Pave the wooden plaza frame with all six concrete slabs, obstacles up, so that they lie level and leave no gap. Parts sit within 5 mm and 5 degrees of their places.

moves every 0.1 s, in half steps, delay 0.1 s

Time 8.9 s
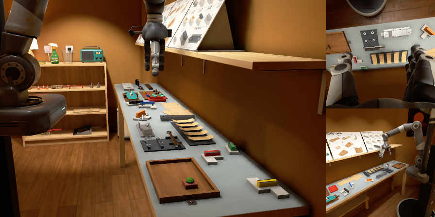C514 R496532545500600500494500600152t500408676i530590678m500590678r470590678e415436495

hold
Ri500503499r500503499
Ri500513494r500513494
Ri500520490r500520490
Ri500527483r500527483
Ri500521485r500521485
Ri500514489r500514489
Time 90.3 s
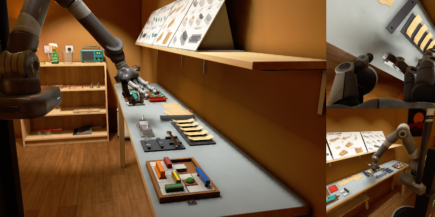C514 R470579614540592499565471430041t500467676i530620661m500531678r470625657e377449584

R475506616513520495500
R475506616513518495500i500503497
R475508616513516495500
R475510616513516495500i500503497
R475512616513516495500i500503497
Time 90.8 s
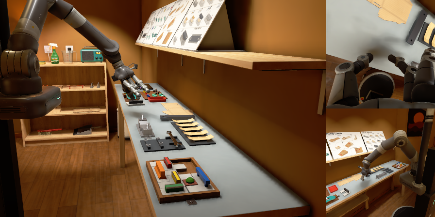C514 R463581650545589502547478415041t500467676i530618663m500531678r470625657e363465604

R476512617513514495500i500503497
R476512617511512496500
R477512615511512496500i500505496
R478514612509512496500i500506495
R478514606509510496500
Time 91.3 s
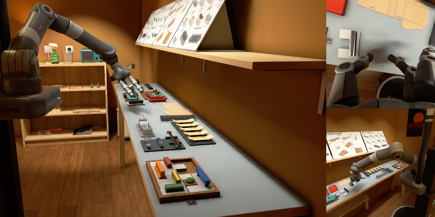C514 R456585683549587504533485407041t500467676i530617664m500531678r470625657e358486618

R483514587507506497500i500505496
R490512562506504500500i500505496
R501510534i500505496
R508512514i500503497
R508512503502498499500
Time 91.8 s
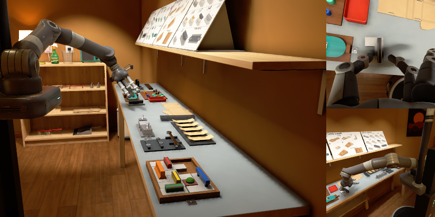C514 R454588701550586505528489405041t500467676i530623659m500531678r470625657e362499623

R506508500
hold
R502500499
R500500500
hold
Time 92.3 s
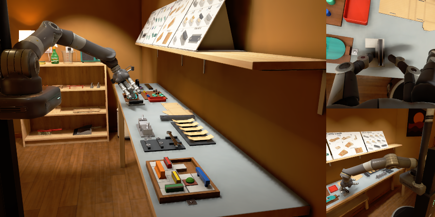C514 R455590701551586506529490405041t500467676i530624657m500531678r470625657e362499623

Rt500501500m500498500
R502504499t500505500m500495500
R506512500m500495500
R513520501t500505500m500495500
R518526501t500505500m500495500
R515526500t500505500m500495500
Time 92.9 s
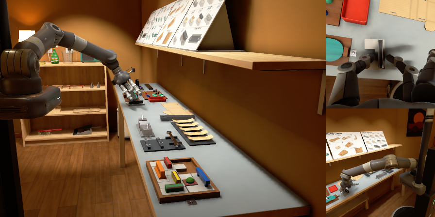C514 R457594702551586506529489405029t500473676i530624657m500525678r470625657e364502624

R513520499t500504500m500495500
R507510501t500504500m500495500
R504504500t500504500m500495500
Rt500504500m500495500
Rt500504500m500495500
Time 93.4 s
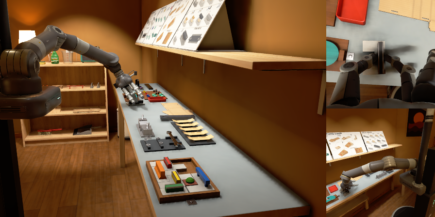C514 R459597702551586506529490405016t500479676i530624657m500518678r470625657e366504625

Rt500504500m500495500
Rt500504500m500500499
Rt500505498i500499501m500490496r500498502
Rt500513494i500493506m500477489r500494505
Rt500521490m500465482r500493506
Rt500521490i500492506m500465481r500493506
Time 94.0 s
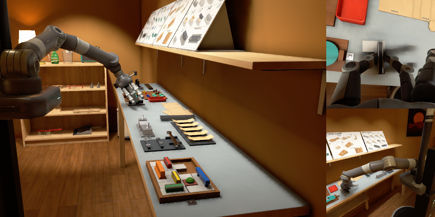C514 R459597702551586506529490405009t500482675i530620661m500514678r470620661e366504625

Rt500522490i500492506r500492506
Ri500492506r500492506
Ri500492505r500492506
R499494498i500492505r500492505
R500488496i500492505r500494504
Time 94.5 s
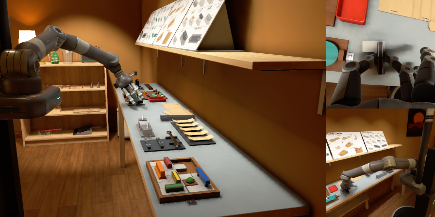C514 R459597702551586506529490405008t500482675i530607670m500514678r470609670e366504625

R503478486i500492505r500497502
R507468475i500492504r500497502
R515466451499496503500r500498501
R521472425497494503500
R528476405498490505500i500497501
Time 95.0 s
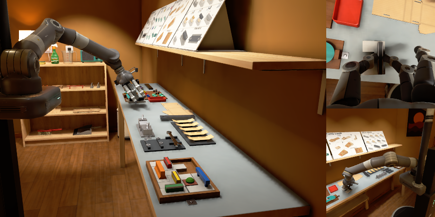C514 R463590691550587506531489406008t500482675i530597675m500514678r470604673e365492621

R530480391498486505500i500497501r500498501
R535480383498486505500
R535482383498484505500
R534482385498482505500
R533482383496482506500m500466482r500498501
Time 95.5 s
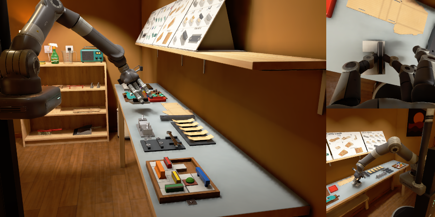C514 R472585659544589513546490412008t500482675i530595676m500514677r470602673e374467605

R535484383498482505500
R535486383500480504500
R534486385500478504500e567444409
R531486390500478504500e555456417
R529488396500480504500e549466422
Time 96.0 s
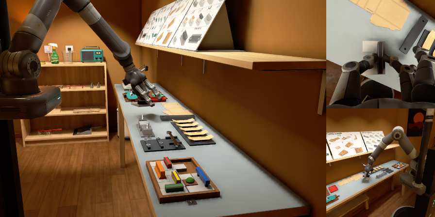C514 R480582631538590520562491422008t500482675i530595676m500514678r470601674e389452586

R529490400500480504500e544474426
R530490402499478503500e538480433
R528492405499478503500e531486442
R528492405501478504500e527492450
R529494400501478504500e531494449
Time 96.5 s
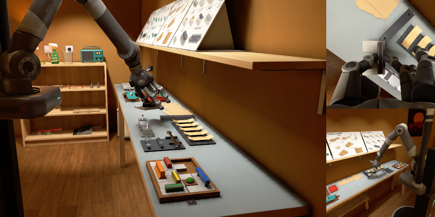C514 R488580601530591527578493437008t500482675i530595676m500514678r470601674e402444563

R531494399501476502500e534496445
R529494396501476502500e535500447
R531496390501476502500e538504450
R534496385503474501500e543510451
R535498383503474501500
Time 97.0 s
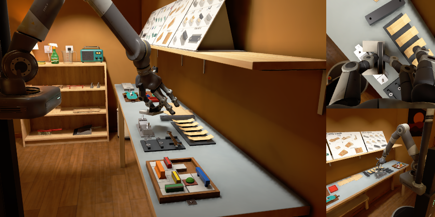C514 R497578571522591535590495457008t500482675i530594676m500514678r470601674e412445548

R535498383503474501500
R535500383503474501500
R535502383503476501500
R533504383503476501500
R533504383502478499500
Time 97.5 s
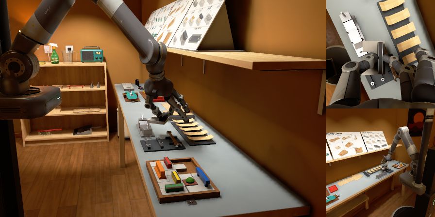C514 R505578541512590541597497478008t500482675i530594676m500514678r470601674e424450537

R535504383502478499500
R533506383504480499500
R533508383504480499500e548556438
R534508385504482499500e547562436
R534510385504484499500e543568429
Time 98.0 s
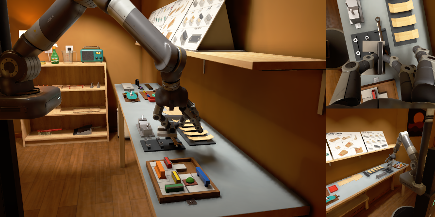C514 R515580506503589546600496500008t500482675i530595676m500514678r470601674e440467515

R533512383504484499500
R533514383504486499500
R532516392503488497500
R531520406503490497500
R528524426503494497500
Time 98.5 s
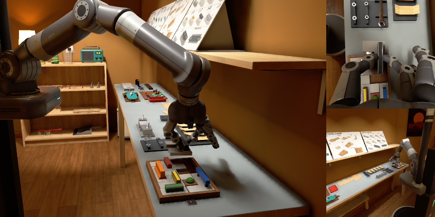C514 R523585475498587550599495514008t500482675i530595676m500514678r470601674e449491494

R523528456501496497500
R518522480
R510512494
R506504500
R503500501
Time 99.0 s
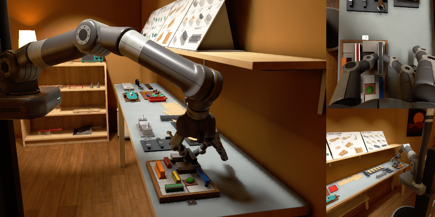C514 R527590468497586550599494516008t500482675i530595676m500514678r470601674e451504488

hold
hold
hold
R500500500
R500502500501498497500
R500504500502498495500
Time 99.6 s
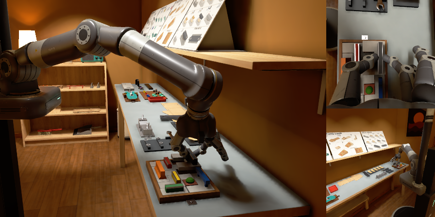C514 R527591469498587550599494515008t500482675i530595676m500514678r470601674e451504488

R499506498
R499508498
R498510501
R498508501
R500508500
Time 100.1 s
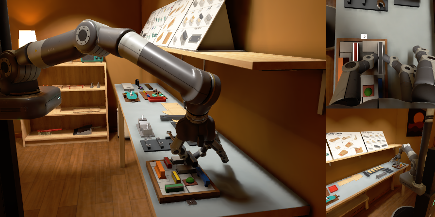C514 R527593469499586551598491516008t500482675i530595676m500514678r470601674e450504487

R500510500
R500510500
R500506500
R500504500
hold
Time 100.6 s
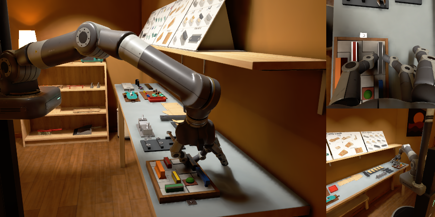C514 R527596469499586551598491516008t500482675i530595676m500514678r470601674e451506487

hold
R500496500t500518492m500473487r500499500
Rt500507497m500489496
Rt500499500m500501500r500501500
Rt500498500m500502500r500501500
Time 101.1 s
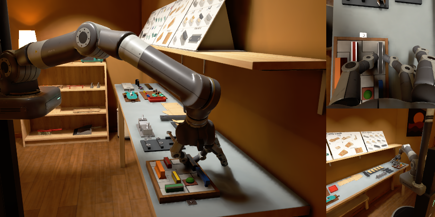C514 R527596469499586551598491516011t500481675i530595676m500515678r470600674e451505487

Rt500497500m500503500
Rt500496500m500503500
Rt500495500i500513493m500505500r500511493
Rt500497500i500520489r500517489
Ri500518490r500517488
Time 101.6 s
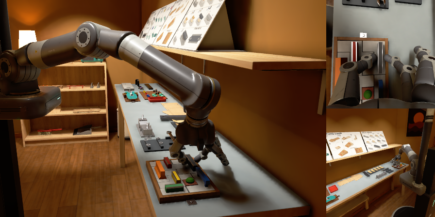C514 R527595469499586551598491516022t500476676i530605671m500521678r470610669e451505487

Ri500514490r500511492
Ri500512491r500505496
Rr500508493
Ri500505495r500505496
Rr500504496
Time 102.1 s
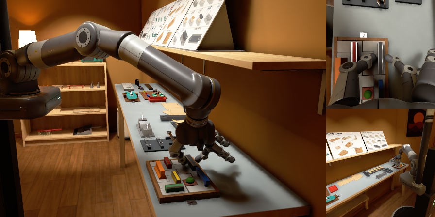C514 R527595469499586551598491516023t500476676i530624658m500522678r470622660e451505487

Ri500501499
Ri500503497
Ri500503497
Ri500505496
R500498500t500491501i500503497m500509500
R500492500t500483501m500517500
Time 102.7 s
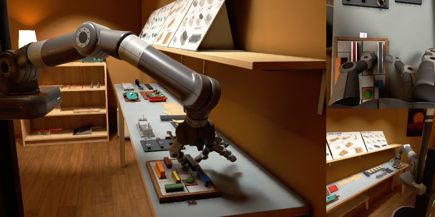C514 R527595469499586551598491516026t500474676i530621660m500524678r470624657e451505487

R498484501t500483500i500505496m500516500
R498474501i500503497
R496464500
R488456498i500505496
R479446496i500505496
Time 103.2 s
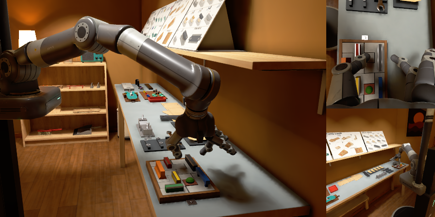C514 R527589468499586551598491516058t500458676i530619662m500539678r470624657e450502488

R472430494
R467426494
R469432493e479448513
R476450494
R486470497
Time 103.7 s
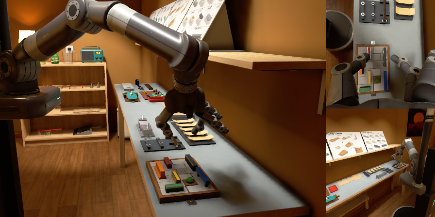C514 R519570467500586551598491516059t500458676i530624657m500540678r470624657e444486490

R493488499
hold
hold
hold
hold
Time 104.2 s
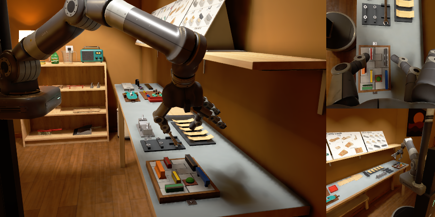C514 R518568467499586551598491516059t500458676i530624657m500540678r470624657e443483490

hold
hold
hold
hold
hold
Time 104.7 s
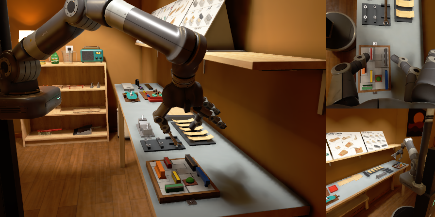C514 R518568467499586551598491516059t500458676i530624657m500540678r470624657e443483490

hold
hold
hold
hold
hold
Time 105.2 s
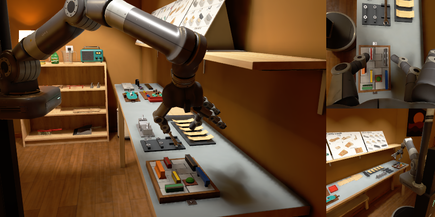C514 R518568467499586551598491516059t500458676i530624657m500540678r470624657e443483490

done
